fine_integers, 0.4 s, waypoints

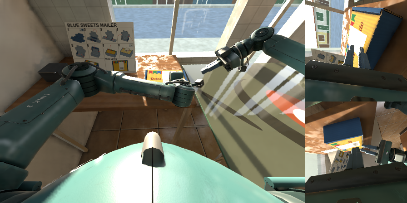R 536 -245 145, 1 76 -65, -100 1 -1, 0. L 515 -93 103, 90 -1 -43, -43 0 -90, 13. Base. Head 0 49. Camera 107 0 413, 66 0 -75, 0 -100 0
53611,-24497,14542,-16954,17132,7745,0,51538,-9265,10261,-15244,15341,-9687,1300,0,0,0,-8,8509

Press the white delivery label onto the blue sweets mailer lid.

53615,-24495,14535,-16955,17134,7744,0,57623,-9323,11322,-16145,16253,-8821,0,18,-4,-1,-12,8507
